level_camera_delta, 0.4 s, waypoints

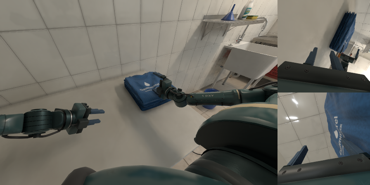R 102 357 527, -47 11 87, 4 99 -10, 110. L -185 384 284, 52 64 57, 43 -77 47, 41. Base. Head -28 40. Camera 1298, 0 64 77, 100 0 0

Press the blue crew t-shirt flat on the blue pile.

R493475497500500500500 L500500500500500500500 B500500500
